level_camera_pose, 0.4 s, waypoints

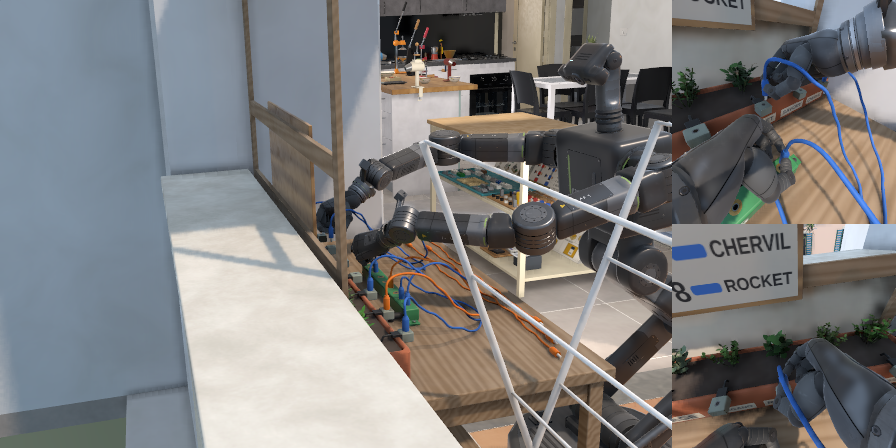R -35 560 1863, -14 75 -65, -98 -2 18, 2, tips 17 34 107, 18 58 109, 6 45 63, -10 43 56, -22 42 51. L 71 624 1863, 11 73 67, 98 1 -18, 2, tips 18 -34 107, 18 -58 108, 6 -45 62, -10 -43 56, -22 -42 51. Base. Camera 685, -1 27 96, 100 4 0
R491640716486575435402498518002t500500500i500500500m500500500r500500500l500500500 L518656716511573567598501482002t500500500i500500500m500500500r500500500l500500500 B500500500

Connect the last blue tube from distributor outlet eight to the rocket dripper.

R491640716487574434402498517000t501511494i502488493 L518656716512573568598501482000t502477485i505521485r500499499
